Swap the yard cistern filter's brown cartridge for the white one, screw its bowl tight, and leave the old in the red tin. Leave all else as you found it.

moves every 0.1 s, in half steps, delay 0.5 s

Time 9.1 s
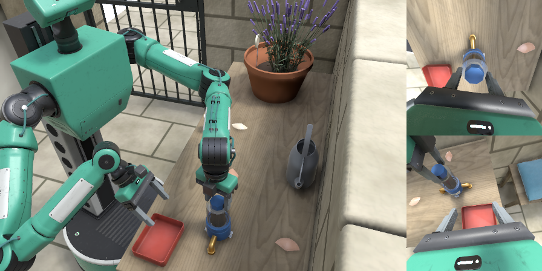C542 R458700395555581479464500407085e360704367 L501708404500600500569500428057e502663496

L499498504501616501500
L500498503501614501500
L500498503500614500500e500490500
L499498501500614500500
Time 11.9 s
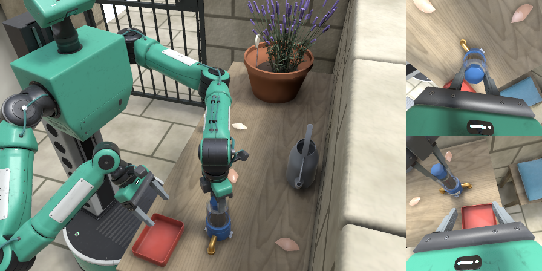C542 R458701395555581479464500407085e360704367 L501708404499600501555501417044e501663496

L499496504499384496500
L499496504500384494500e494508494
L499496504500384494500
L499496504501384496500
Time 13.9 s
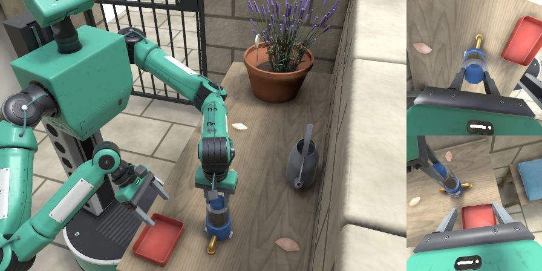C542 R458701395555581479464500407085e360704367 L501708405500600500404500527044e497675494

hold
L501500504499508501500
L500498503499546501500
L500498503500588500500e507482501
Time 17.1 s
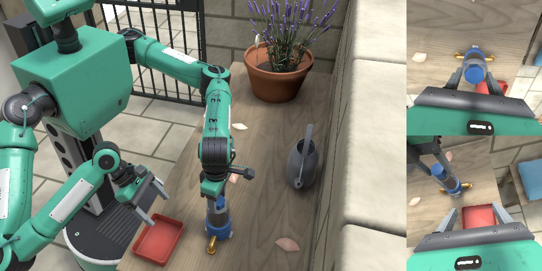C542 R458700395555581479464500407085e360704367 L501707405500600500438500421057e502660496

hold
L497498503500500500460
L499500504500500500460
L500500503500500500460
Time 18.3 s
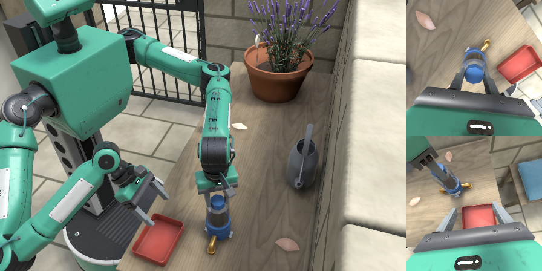C542 R458701395555581479464500407085e360704367 L501707405500600501405500470044e502658496

L499498504499384499500
L499498504499384499500e497508497
L499498504497382500500
L499498504497382500500
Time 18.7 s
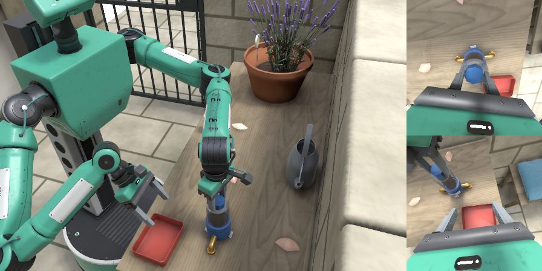C542 R458700395555581479464500407085e360704367 L501707405500600501456500410044e502660496

L500498503497384497500e497508497
L499498504497384497500
L499498504497384497500
L499498504497384497500e499508499
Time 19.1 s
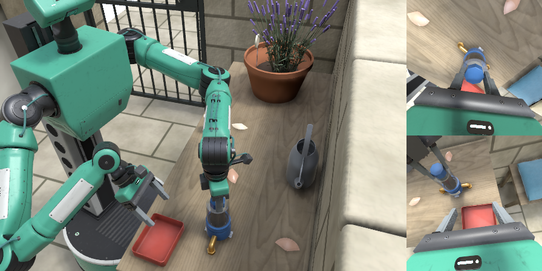C542 R458701395555581479464500407085e360704367 L501707404499600501537501407044e502662496

L499498504499384496500
L499498504499384496500
L499498504499382496500
L499498504500384494500e496506496
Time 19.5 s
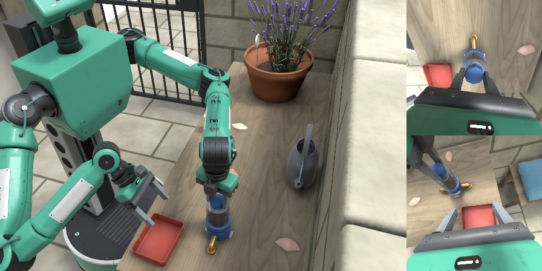C542 R458701395555581479464500407085e360704367 L501707404498600501594502465044e501664496

L499498504501384496500
L499498504501384496500
L499498504501384496500
L499498504503384497500e492504491
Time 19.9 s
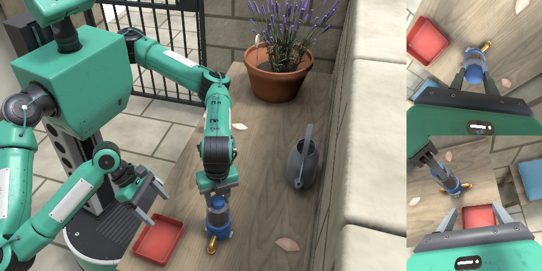C542 R458701395555581479464500407085e360704367 L501707404498600500589502546044e501666496

L499498504501384499500
L499498504501382499500
L499498504501384499500
L497498503500384500500
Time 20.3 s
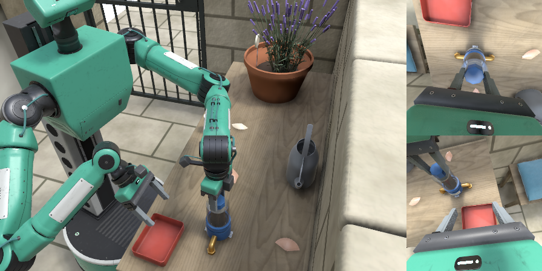C542 R458700395555581479464500407085e360704367 L501707404499600499526501597044e501669496

L497498503500384500500e490508490
L497498503500390500500
L497498503500428500500
hold
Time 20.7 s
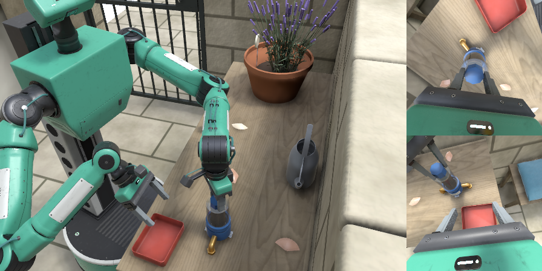C542 R458700395555581479464500407085e360704367 L501707405500600499446501584044e499671495

hold
hold
L499498504500500500513
hold
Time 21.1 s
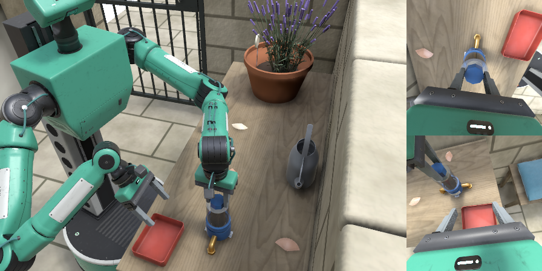C542 R458700395555581479464500407085e360704367 L501707405500600500404500528044e498673494

hold
hold
L500498503500526500500
L499498501500570500500
L499498501500604500500
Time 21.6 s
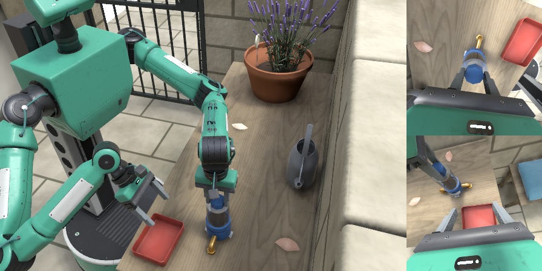C542 R458700395555581479464500407085e360704367 L501707405500600500403500526057e498673494

L500496503501616501500
L500498503501616501500e506480503
L500498503501616501500
L500498503500616500500
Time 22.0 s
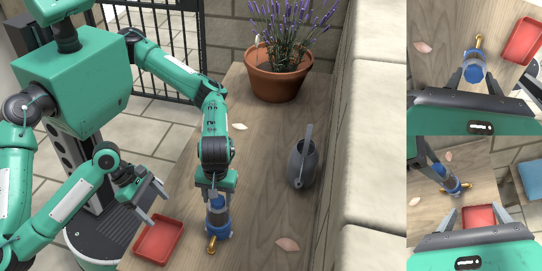C542 R458700395555581479464500407085e360704367 L501707405500600501407500538057e498673494

L500498503500616500500
L500498503501616501500e503486503
L500496503501616501500
L500496503501616501500
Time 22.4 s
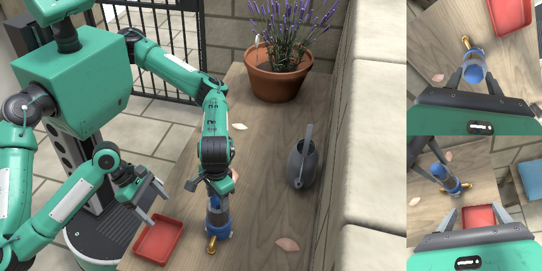C542 R458700395555581479464500407085e360704367 L501707405500600500464500593057e500669495

L497498503500616500500
L497498503500616500500e503484500
L500498503501616501500
L500498503501616501500
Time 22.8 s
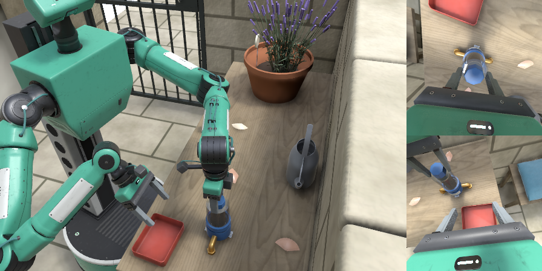C542 R458701395555581479464500407085e360704367 L501707405500600500545500589057e501667496

L499500501500616500500
L500498503500618500500
L500496503500618500500e500488497
L499498504500616500500
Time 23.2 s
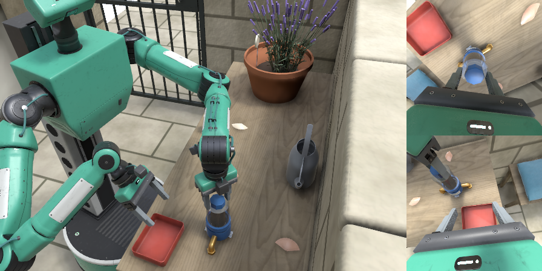C542 R458700395555581479464500407085e360704367 L501707405500600500596500526057e501664496

L499498504500614500500
L500498503500616500500
L500498503501616499500e497490494
L500498503501616499500
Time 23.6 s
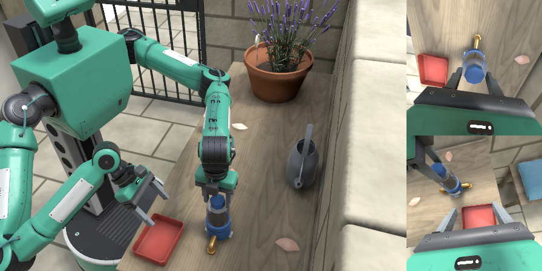C542 R458700395555581479464500407085e360704367 L501707404500600500584500446057e502662496

L499496501501616501500
L500498503501616501500e497494494
L500498503500616500500
L499498504500616500500
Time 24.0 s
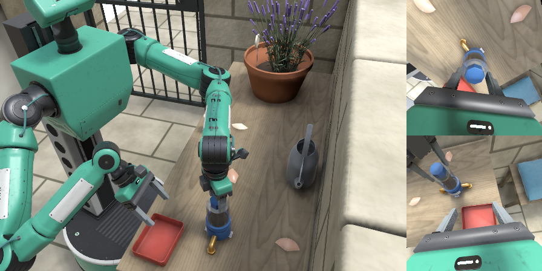C542 R458700395555581479464500407085e360704367 L501707405500600500517500401057e502661496

L499498504501616501500e499492499
L500498503501590501500
L501496501500546500500
hold
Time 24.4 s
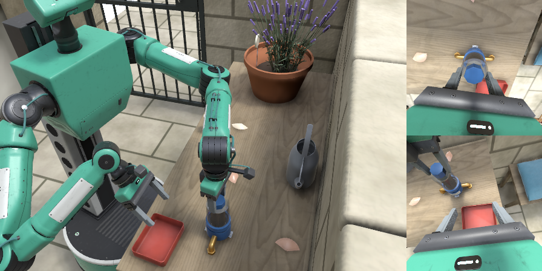C542 R458701395555581479464500407085e360704367 L501707404500600501438500421057e502659496

hold
L499498504500500500460
L499500504500500500460
L499500504500500500460
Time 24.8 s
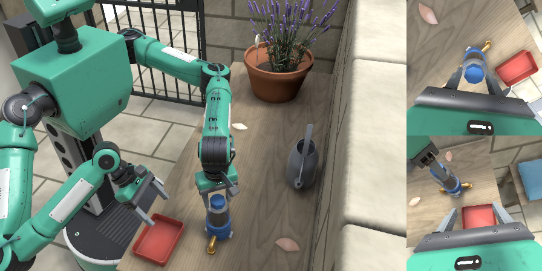C542 R458700395555581479464500407085e360704367 L501707405500600501402500480057e502658496

L500500503500500500490
L500498503500476500490
L500498503499430499490
L500498503499396499500
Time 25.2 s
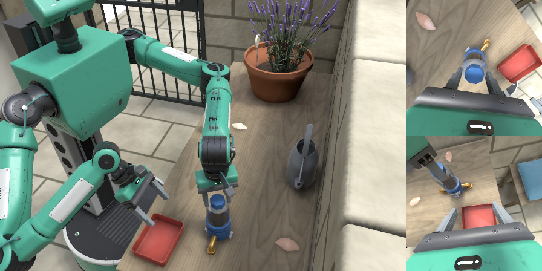C542 R458700395555581479464500407085e360704367 L501707405500600501402500482045e502658496

L500498503499386499500e497506500
L500498503499384499500
L500498503499384499500
L500498503499384499500e497506497
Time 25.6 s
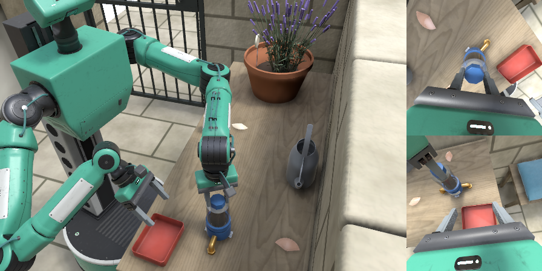C542 R458700395555581479464500407085e360704367 L501707405500600501404500470044e502659496

L500498503497384497500
L500498503497384497500
L500498503497384497500e499506499
L500498503497384497500
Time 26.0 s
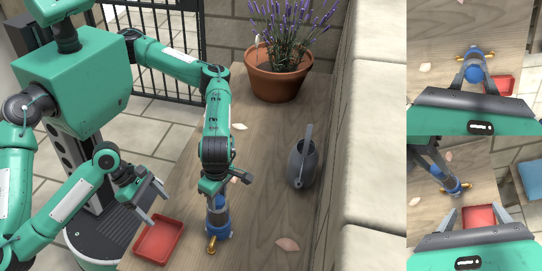C542 R458700395555581479464500407085e360704367 L501706405499600501456500410044e502660496

L499498504497382497500
L499498504497384497500e499510499
L499498504497384497500
L499498504499384496500
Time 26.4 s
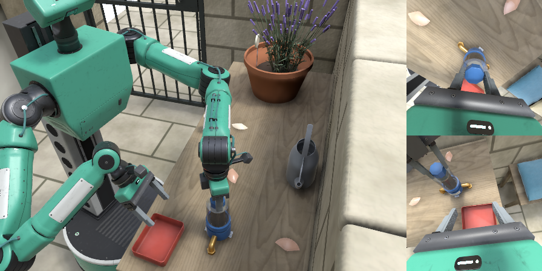C542 R458701395555581479464500407085e360704367 L501706404499600501537501407044e502661496

L499498504499382496500e497508497
L499498504499382496500
L499498504500384494500
L499498504501384496500
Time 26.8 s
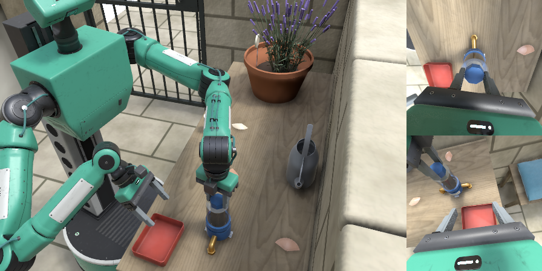C542 R458701395555581479464500407085e360704367 L501706404498600501593502465044e501663496

L499498504501384496500e493506493
L499498504503384497500
L499498504503384497500
L499498504501384499500e492508489
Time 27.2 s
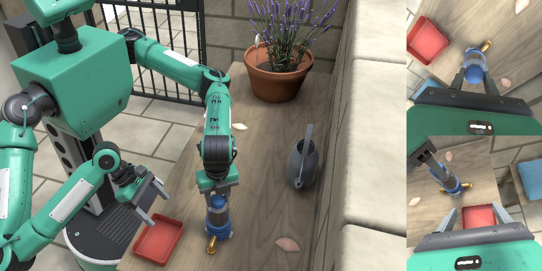C542 R458700395555581479464500407085e360704367 L501706404498600499589502546044e501665496

L499496504501384499500
L499494504501384499500
L497494503500382500500
L497492503500382500500e489508489
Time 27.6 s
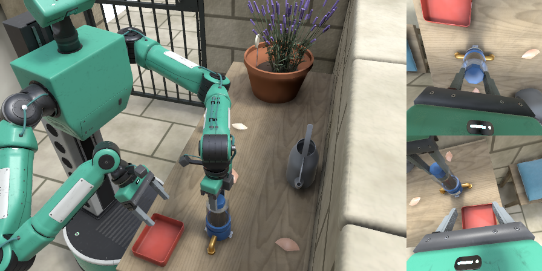C542 R458700395555581479464500407085e360704367 L501706404500600499526501597044e501668496

L497490503499384501500e492506491
L499492504499410501500e494504494
L500498503500452500500
L500498503
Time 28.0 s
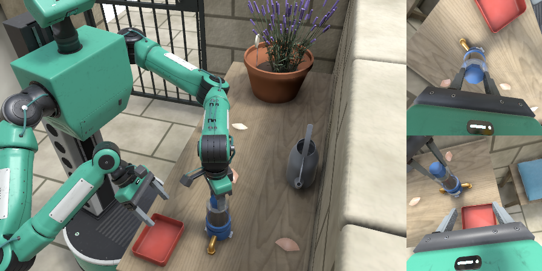C542 R458701395555581479464500407085e360704367 L501706405501600500446501584044e499671495

hold
hold
hold
hold
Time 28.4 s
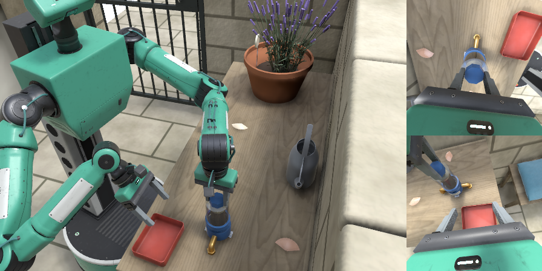C542 R458700395555581479464500407085e360704367 L501705405500600500404500528044e498672494

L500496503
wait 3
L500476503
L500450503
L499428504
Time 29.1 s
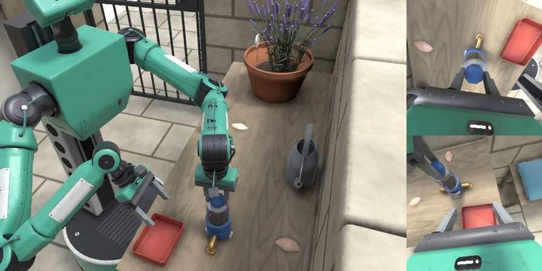C542 R458700395555581479464500407085e360704367 L501705405500600501403500526044e498672494

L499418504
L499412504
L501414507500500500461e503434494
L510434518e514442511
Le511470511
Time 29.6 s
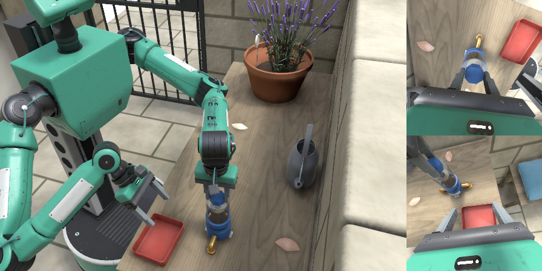C542 R458700395555581479464500407085e360704367 L501699405500600500403500526045e498668493

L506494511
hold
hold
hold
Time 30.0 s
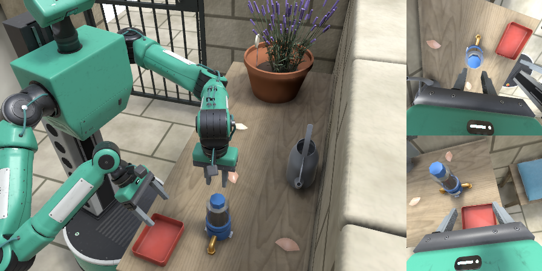C542 R458701395555581479464500407085e360704367 L501681405500600500404500526022e500656493

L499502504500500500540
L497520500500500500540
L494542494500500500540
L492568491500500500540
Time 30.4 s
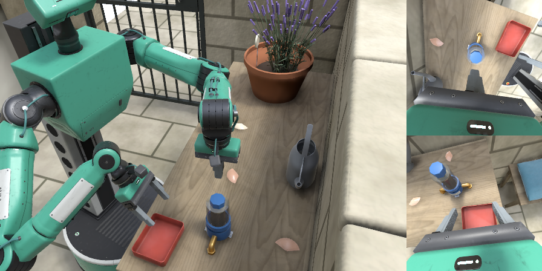C542 R458700395555581479464500407085e360704367 L503680407500600500403500526000e500655494

L493584493497500500524
L494582497
L499568501500500500495
L499552501500500500500e497524503
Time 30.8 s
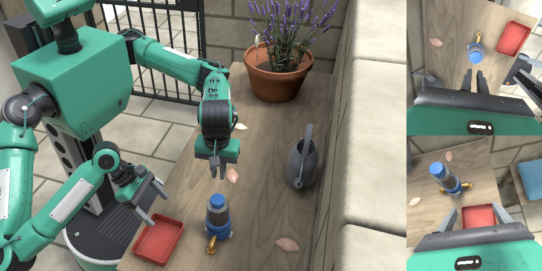C542 R458700395555581479464500407085e360704367 L502682406500600500403500526034e500658493

L499540501
L500520503
hold
hold
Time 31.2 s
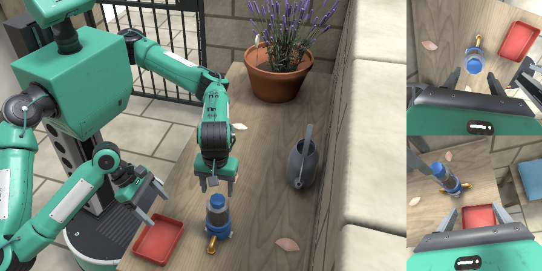C542 R458701395555581479464500407085e360704367 L501699405500600500403500526065e499668494

L500498503500500500460
L500498503500500500460
L499498504500500500460
L500498503500500500490
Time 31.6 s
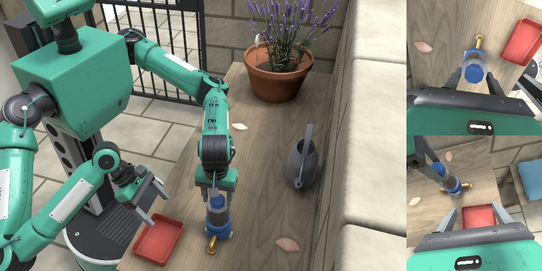C542 R458700395555581479464500407085e360704367 L501706405500600500403500526060e499670495

L500498503500500500490
L500494503500500500490
L500490503
hold
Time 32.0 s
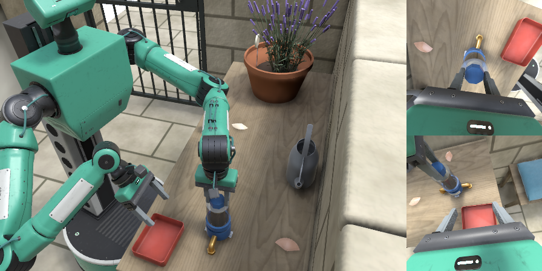C542 R458701395555581479464500407085e360704367 L501706405500600500403500526044e499670495

hold
L500494503500500500513
L497500503500506500500
L497504503500540500500
L500502503500576500500
L500498503500594500500
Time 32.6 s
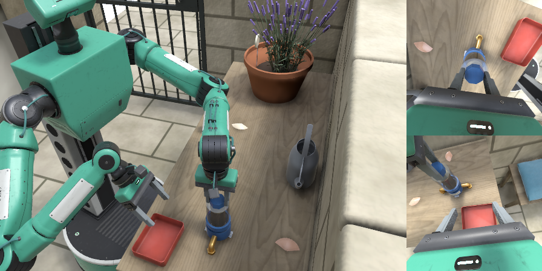C542 R458701395555581479464500407085e360704367 L501706405500600500403500526044e499670495

L500498503500598500500e504484501
L500498503500598500500
L500498503501598501500
L497498503501598501500
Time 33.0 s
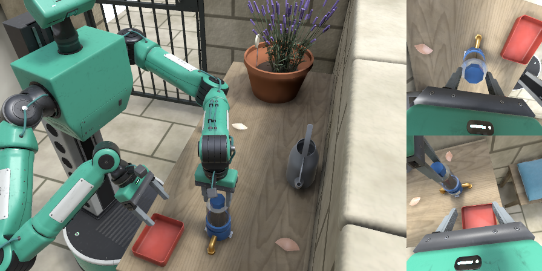C542 R458700395555581479464500407085e360704367 L501706405500600500410500543057e500670495

L497498503500598500500
L500498503500598500500e501486499
L500496503500592500500
L500496503500560500500
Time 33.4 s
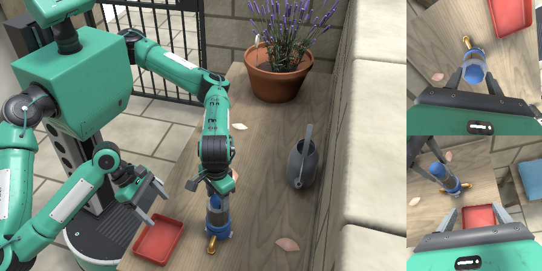C542 R458700395555581479464500407085e360704367 L501706405500600500459500591057e501667496

hold
hold
L500498503500500500460
L499498504500500500460
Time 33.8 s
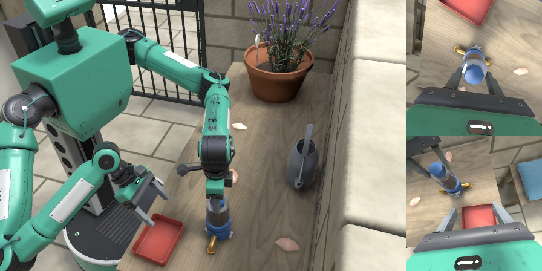C542 R458700395555581479464500407085e360704367 L501706405500600500528500596057e501665496

L497498503500500500460
L500498503500500500490
L500498503500492500490
L500498503500454500490
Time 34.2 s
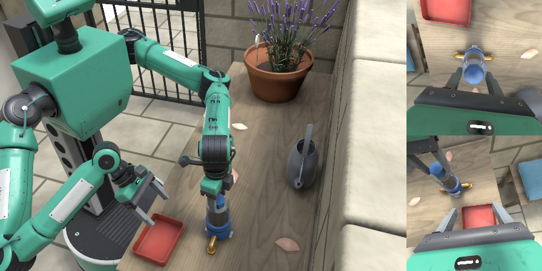C542 R458701395555581479464500407085e360704367 L501706405500600500544500590057e501665496

L497498503500412500500
L497496503497388500500e497508497
L500494503497384500500
L500494503497384500500
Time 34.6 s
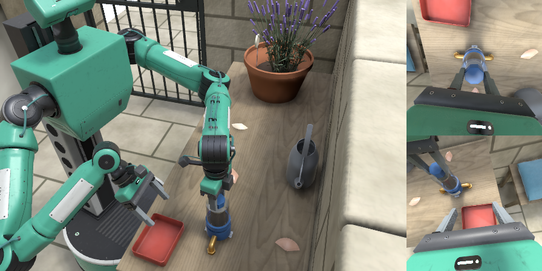C542 R458700395555581479464500407085e360704367 L501706405500600500544500590044e501665496

L499494501499384499500e493508493
L499494504499382499500
L500492503499392499500
L500494503500430500500
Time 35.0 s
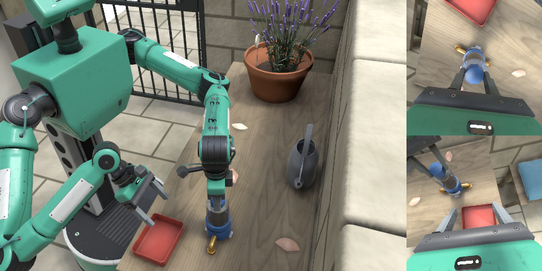C542 R458701395555581479464500407085e360704367 L501706405500600500484500599044e501666496

L500496503500472500500
hold
hold
R500498503500500500497 L499476504
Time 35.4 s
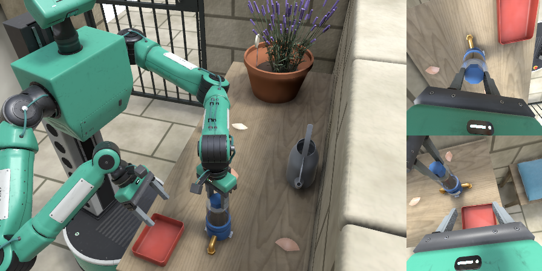C542 R458701395555581479464500407085e360704367 L501705405500600500416500554044e500669495

L497452503
L499428501e499456490
L500416503
L499410504
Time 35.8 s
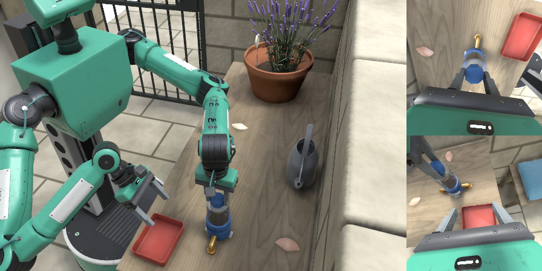C542 R458700395555581479464500407085e360704367 L501705405500600500406500535044e500669495

L500414508
L514426526e514446514
L531442548e533442543
L547468574e553446577
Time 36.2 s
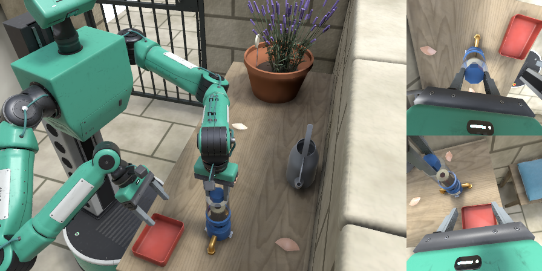C542 R458701395555581479464500407082e360704367 L501695405500600500406500535044e500662494

R503498506 L556490588e557452595
R518498507 L561500594e553450600
R538502513499498501500 L560502595e544462597
R561504519500496503500 L558500594e537484592
